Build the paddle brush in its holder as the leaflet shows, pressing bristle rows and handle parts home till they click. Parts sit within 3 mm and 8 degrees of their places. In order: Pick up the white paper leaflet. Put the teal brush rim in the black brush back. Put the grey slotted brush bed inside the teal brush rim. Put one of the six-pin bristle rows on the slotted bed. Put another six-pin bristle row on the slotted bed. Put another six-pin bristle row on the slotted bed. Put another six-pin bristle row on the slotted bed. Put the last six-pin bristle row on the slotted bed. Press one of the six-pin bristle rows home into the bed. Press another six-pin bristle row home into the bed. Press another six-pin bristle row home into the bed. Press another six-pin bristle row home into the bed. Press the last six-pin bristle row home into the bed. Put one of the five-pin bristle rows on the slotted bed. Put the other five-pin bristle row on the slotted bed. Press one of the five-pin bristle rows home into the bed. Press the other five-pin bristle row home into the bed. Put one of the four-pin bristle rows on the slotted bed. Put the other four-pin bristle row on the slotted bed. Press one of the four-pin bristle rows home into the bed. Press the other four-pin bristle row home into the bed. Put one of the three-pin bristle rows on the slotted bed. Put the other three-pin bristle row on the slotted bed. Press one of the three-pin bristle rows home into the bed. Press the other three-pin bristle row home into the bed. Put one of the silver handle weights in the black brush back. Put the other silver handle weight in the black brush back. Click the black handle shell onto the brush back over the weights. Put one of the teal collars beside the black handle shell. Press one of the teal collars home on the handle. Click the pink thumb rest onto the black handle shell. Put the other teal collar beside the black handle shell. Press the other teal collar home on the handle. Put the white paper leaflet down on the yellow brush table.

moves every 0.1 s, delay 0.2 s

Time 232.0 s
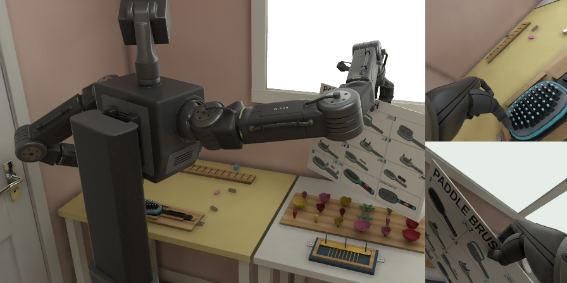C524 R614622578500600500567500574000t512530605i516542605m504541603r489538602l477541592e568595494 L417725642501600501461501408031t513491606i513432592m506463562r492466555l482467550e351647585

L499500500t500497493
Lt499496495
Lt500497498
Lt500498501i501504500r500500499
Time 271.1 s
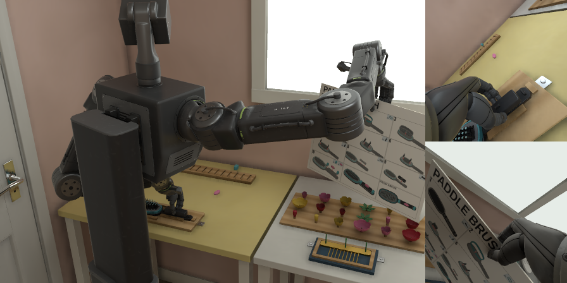C524 R614622578500600500567500574000t512530605i516542605m504541603r489538602l477541592e568596494 L457732620498600495462494408021t513478604i520444605m506444605r492465547l482465543e381675570

L499501500
L499501501501500499500
hold
Lt503483495m499509497r500499500
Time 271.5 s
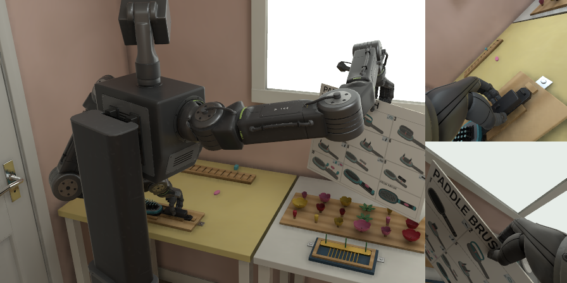C524 R614622578500600500567500574000t512530605i516542605m504541603r489538602l477541592e568596494 L457733619500600502462502408021t513478604i520444605m506444605r492465547l482465543e380673567

hold
hold
hold
L499502500t504472489i498514495m499514494
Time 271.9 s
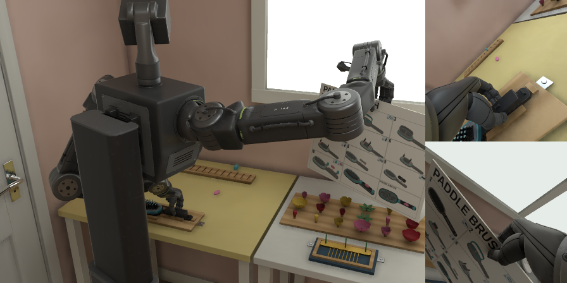C524 R614622578500600500567500574000t512530605i516542605m504541603r489538602l477541592e568596494 L457733620501600502462502408021t513478604i520444605m505444605r492464547l482465543e380673567

L499503500t506461479i497520492m499520490
L499505500t506460479
L498506500t506460478i497521491m499521489
L498508500t505461479
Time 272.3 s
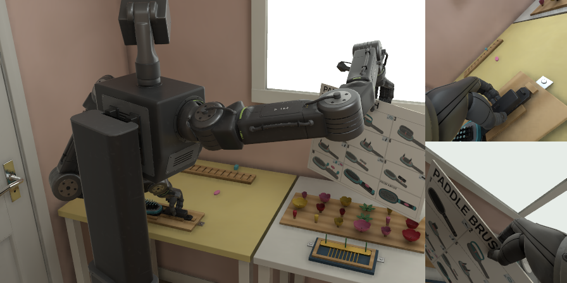C524 R614622578500600500567500574000t512530605i516542605m504541603r489538602l477541592e568596494 L457733620501600502462502408019t514477604i519445605m506445605r492464547l482465543e380673567

L498510500t505463481i499520493m500519491
L497511500
L496512500
L498512500t505464482i500518493m498518492
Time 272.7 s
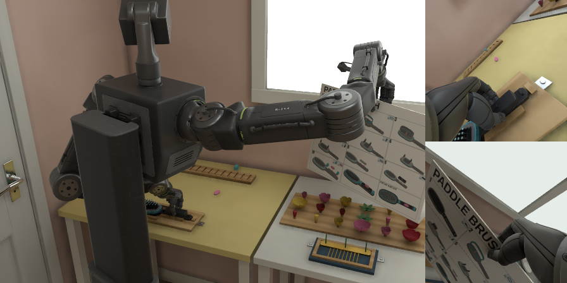C524 R614622577500600500567500574000t512530605i516542605m504541603r489538602l477541592e568595494 L457734620501600502461503408019t511477604i517445605m504445605r492464547l482465543e380673567

Lt504466484i499517494m497517493
Lt503467485m498516493
Lt504468486i499516495
hold
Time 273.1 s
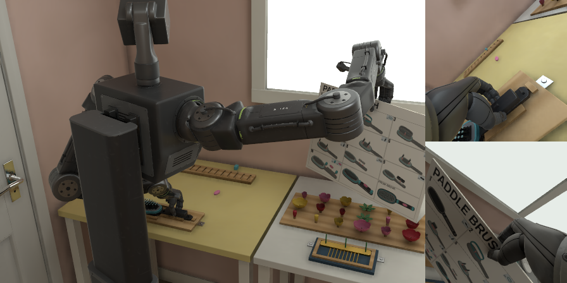C524 R614622577501600500567499574000t512530605i516542605m504541603r489538602l477541592e568595494 L457734620501600503462503408019t513477604i519445605m505445605r492464547l482465543e380673567

hold
L499506499500500500500
L499501499t502475491i498512497m499512496
L499499499t501491498i499504499m499504499
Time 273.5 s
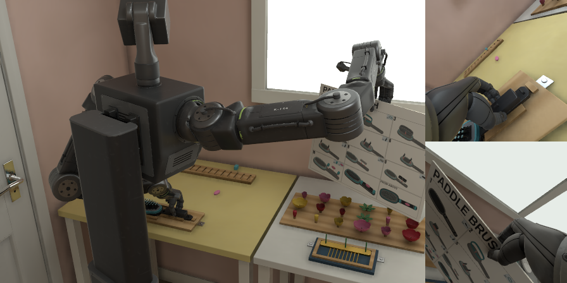C524 R613622577501600500567499574000t512530605i516542605m504541603r489538602l477541592e568596494 L457734620501600503462503408019t513477604i520445605m506445604r492464547l482465543e380673567

L499498500t500501500i500500499m500500499
L499497500t500501500i500499500m500499500
L499496499t500501500i500499500m500499500
L499495499t500501500i500498500m500498500
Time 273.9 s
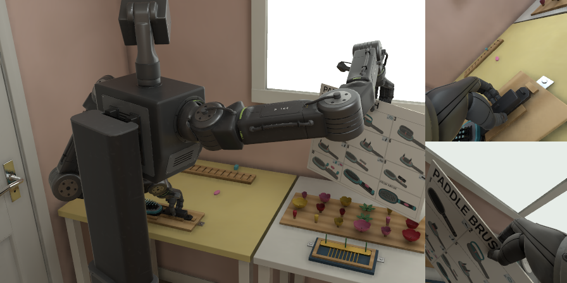C524 R614622578500600500567500574000t512530605i516542605m504541603r489538602l477541592e568596494 L457733620501600502462503408023t513479604i520443605m506443605r492464547l482465543e380673566

L498494499t500506500i500495500m500495500r500501501l500500501
L498491500i500493500m500493500r500501504l501502502e496498503
L499486501501501499500t500504500i500495500m500496500r500501503l500501504
L501475507502502499500i500499500r500501506l500501503
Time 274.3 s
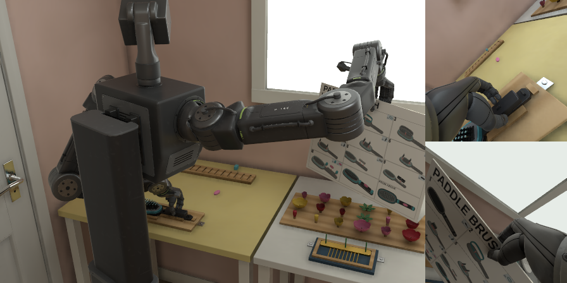C524 R614622578500600500567500574000t512530605i516542605m504541603r489538602l477541592e568596494 L457732620501600503462503408031t513483604i520439605m506440605r492465548l482465543e380673566

L503466515503503498500m499500500
L509462531506506496500l500500503
L513465545510509494500r500500502
L517470556512511492500e495508551
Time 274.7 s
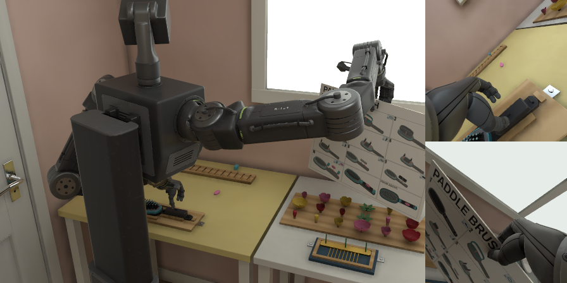C524 R614622578500600500567500574000t512530605i516542605m504541603r489538602l477541592e568595494 L458724623503600505460505409036t513485604i520437605m505437605r492466554l482467547e378672568

L518472561513512492500l500500501
L518473562513513491500i500499500
L518472562513513491500
L518472561513512491500
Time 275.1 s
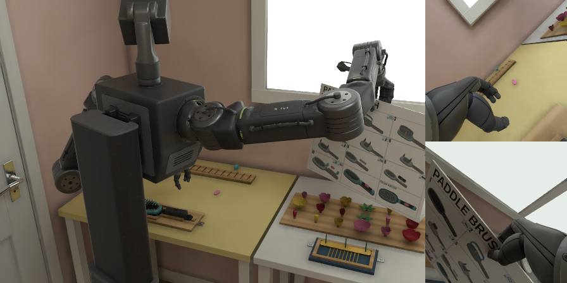C524 R614622578500600500567500574000t512530605i516542605m504541603r489538602l477541592e568595494 L464714641512598517450520416036t513485604i520437605m505437605r492466555l482467549e377675582

L516475558513512492500
L513484548511510493500
L509494536508507494500
L505500521505504496500
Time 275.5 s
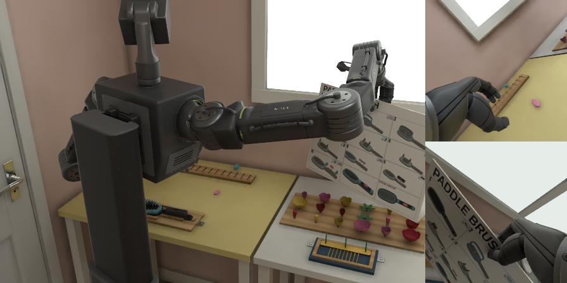C524 R614622578500600500567500574000t512530605i516542605m504541603r489538602l477541592e568596494 L470705661523593528441536428036t513485604i520436605m505437605r492466556l482467549e376674601

hold
hold
hold
hold
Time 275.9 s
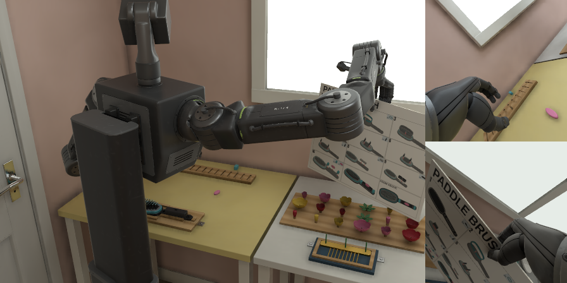C524 R614622578501600500567500574000t512530605i516542605m504541603r489538602l477541592e568596494 L473704668528590532439543433036t513485604i520436605m505437605r492466556l482467549e377673607

hold
R498500500 L499502500
R498506500e500507501 L499508500e500506504
R498514499e500516501 L499516500e499515504
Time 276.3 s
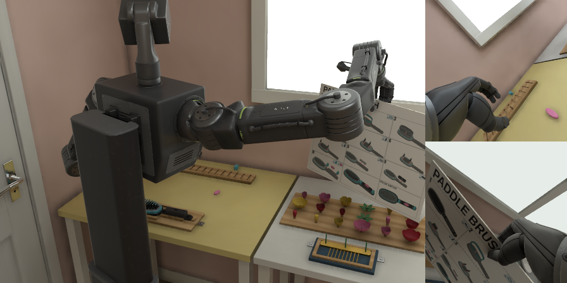C524 R614622578500600500567500574000t512530605i516542605m504541603r489538602l477541592e568596494 L473704668529590532439543433036t513485604i520436605m505437605r492466556l482467549e377673607

R498523499e500524501 L498525500e500524503
R499530500e500529500 L498531500e501529500
R499532500e500530500 L499533500e502530498
R498530500e500529500 L499531499e502529499
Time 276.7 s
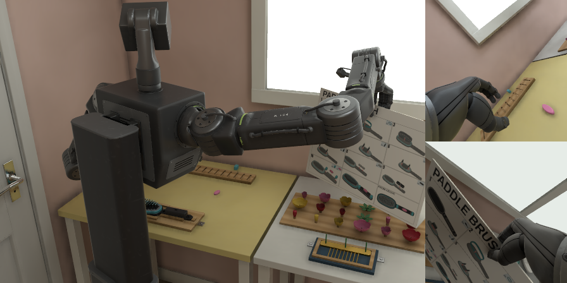C524 R614628578500600500567500574000t512530605i516542605m504541603r489538602l477541592e568600493 L473710668529590532439543433036t513485604i520436605m505437605r492466556l482467549e377676608

R498527499e500528500 L499529499e501528500
R498525499e500527501 L498527499e500528501
R498526499e500528501 L498528500e501529501
R498525500e500528502 L499526500e500528502
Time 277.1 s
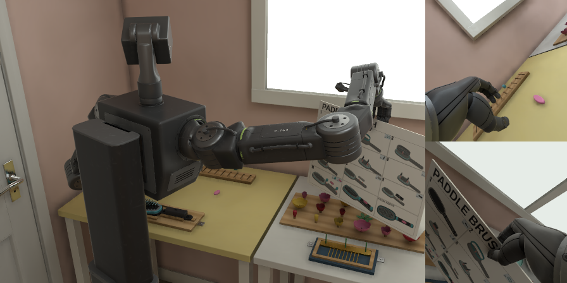C524 R614638578500600500567500574000t512530605i516542605m504541603r489538602l477541592e568609493 L473721668529590532439543433036t513485604i520436605m505437605r492466556l482467549e377686607

R498520500e500526502 L499521500e500527504
R499511500 L499512500e499518503
hold
hold
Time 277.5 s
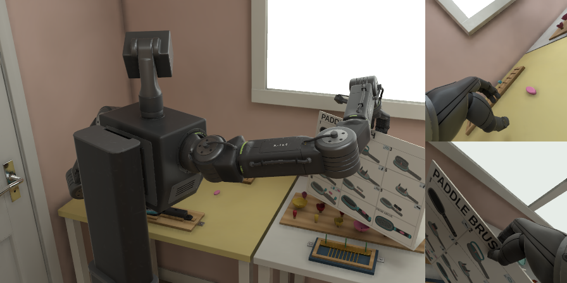C524 R614646578500600500567500574000t512530605i516542605m504541603r489538602l477541592e568618493 L473729668528590532439543433036t513485604i520436605m505437605r492466556l482467549e377695608

hold
L499488499
L499478499
L499478500
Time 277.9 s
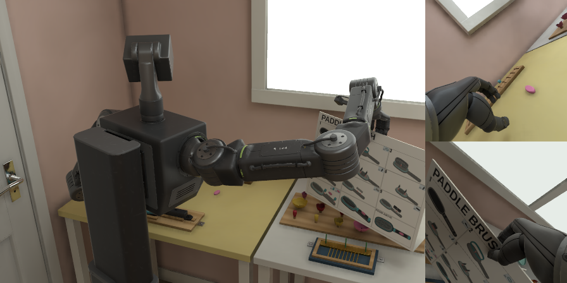C524 R614647578500600500567500574000t512530605i516542605m504541603r489538602l477541592e568620494 L473729668529590532439543433036t513485604i520436605m505437605r492466556l482467549e377697608

L499487500
hold
hold
L499499499
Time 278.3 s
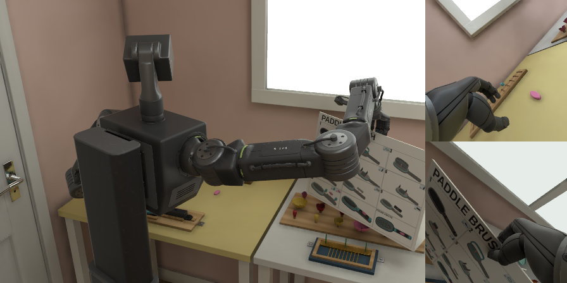C524 R614647578500600500567500574000t512530605i516542605m504541603r489538602l477541592e568620494 L473724668528590532439543433036t513485604i520436605m505437605r492466556l482467549e376696610

hold
Li500499501
Lt500506501i499493502m500508497
Lt499515501i496484501m499521483
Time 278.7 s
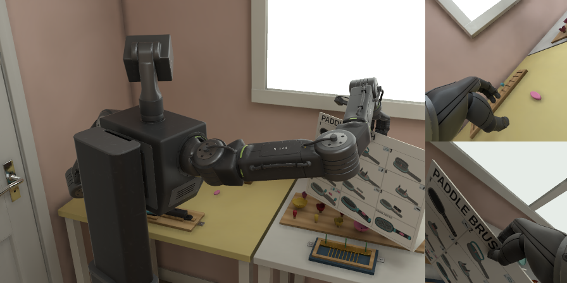C524 R614647578500600500567500574000t512530605i516542605m504541603r489538602l477541592e568620494 L473723668528590532439543433036t513485604i520436605m505437605r492466556l482467549e376696610

Lt500521499i494479498m500525466
Lt500519498i495483497m501517467
Li496491498m501504480
Lm500501492
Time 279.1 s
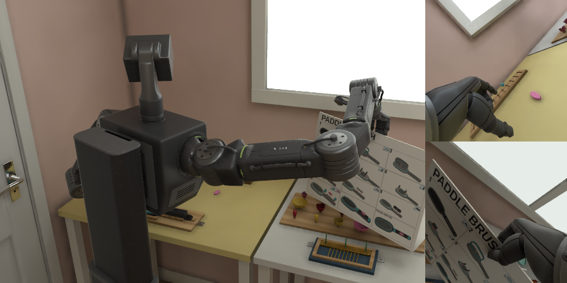C524 R614647578500600500567500574000t512530605i516542605m504541603r489538602l477541592e568621494 L473723668529590532439543433051t513503605i515416606m504461579r492466556l482467549e376696610

Lm500501495
Lm500501496
hold
hold
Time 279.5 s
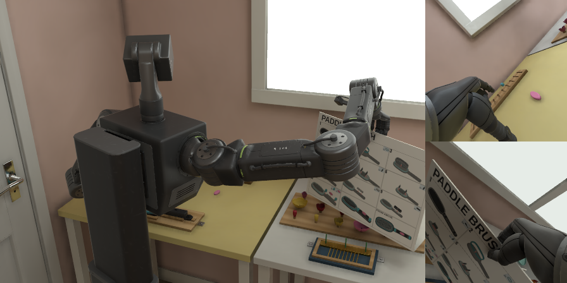C524 R614647578500600500567500574000t512530605i516542605m504541603r489538602l477541592e568621494 L473723668529590532439543433060t513511603i513411604m505464564r492466556l482467549e376696610

hold
L507499510498498501500t500490501i500510501
L516499521497496502500t500484501i500516501
L528500535495493503500t500485501i500515501
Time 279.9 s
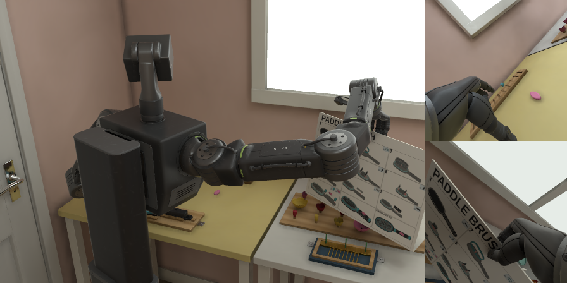C524 R614647578500600500567500574000t512530605i516542605m504541603r489538602l477541592e568621494 L473723668528590532439543433060t513510603i513412604m505464562r492466556l482467549e376696610

L535500543494491504500t500488500i500513500
L539499547493490504500t500487500i500511500
L541498549493490504500t500487499i501511499m500500499r500500499
L542498549493489504500t500499500i500501500m500499500r499500500
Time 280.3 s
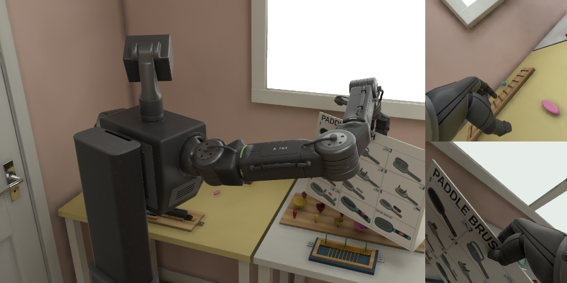C524 R614647578501600500567500574000t512530605i516542605m504541603r489538602l477541592e568620494 L482724679523593529444537426031t513492605i513432605m505464562r492466556l482467550e387699618

L542498550493489504500t500499500i500501500
L542499549492489504500t501488498i501514498m500500499r500500499
L541499550493489504500t500499500i500501500m500500501r501500500
L541499550493490505500t500502500m500500501
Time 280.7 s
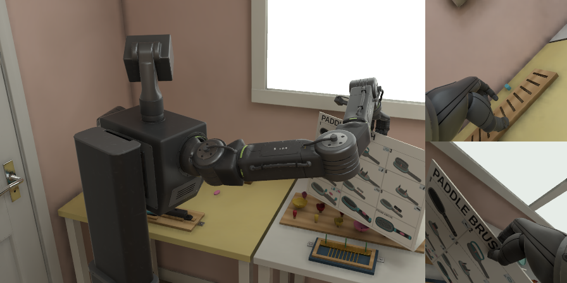C524 R614647578501600500567500574000t512530605i516542605m504541603r489538602l477541592e568621494 L495724696515596523452527417022t513485604i513437605m505463562r491466555l482467550e409701629

L540501549493490505500i499493501m500500501r500500501
L535508541494491504500
L527517531496493503500
L516523518
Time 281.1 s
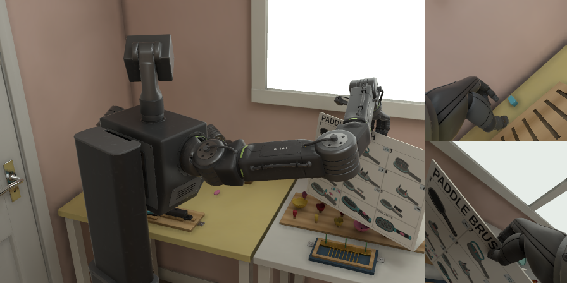C524 R614647578501600500567500574000t512530605i516542605m504541603r489538602l477541592e568621493 L509725712507599515460517410021t513484604i513438605m505463563r492466555l482467550e432693638

R497498499 L507524509
L500518503500499500500
hold
hold
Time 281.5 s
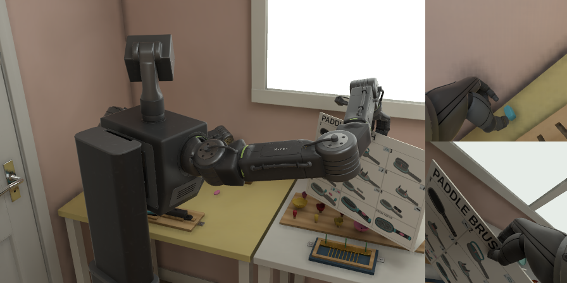C524 R614647578500600500567500574000t512530605i516542605m504541603r489538602l477541592e568621493 L514732719504599513464513408021t513484604i513438605m505463563r492466556l482467550e446685642

hold
hold
hold
hold
